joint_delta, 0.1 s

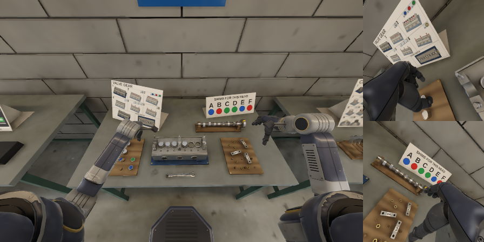R joints 82 49 -64 104 49 -81 2, 467 -390 247, 0 0 -100, 100 0 0, 96, tips 15 -12 123, 21 106 124, 4 106 125, -13 107 122, -28 104 102. L joints 54 33 -73 100 6 -81 30, 516 245 150, -2 16 -99, -99 -14 -1, 25, tips 15 -19 124, 15 -75 126, 6 -43 74, -10 -40 66, -21 -39 60. Torso joints 684. Base. Head 0 49. Camera 111 -1 742, 66 0 -75, 0 -100 0

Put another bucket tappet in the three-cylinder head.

R499501500500500500501500 L590486510454563591423499t500500500i500500500m500500500r500500500l500500500 B500500500
